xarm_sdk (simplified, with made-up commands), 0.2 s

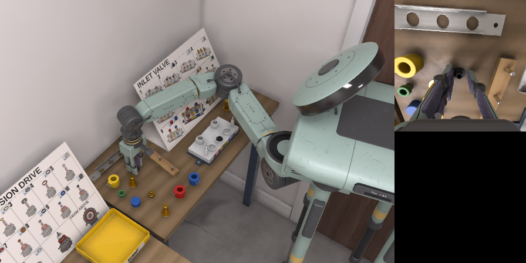R 739 36 786, 0 0 -100, -26 -97 0, 27. Base. Camera 175 967 2178, 22 -63 -75, -94 -35 2
arm.set_servo_cartesian([738.6, 36.2, 786.2, -179.8, -0.1, -15.0])
arm.set_gripper_position(194)
base.move(0.0, 0.0, 0.0)

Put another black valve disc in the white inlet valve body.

arm.set_servo_cartesian([738.7, 36.2, 786.5, -179.8, -0.1, -15.0])
arm.set_gripper_position(3)
base.move(-0.1, -0.2, 0.0)
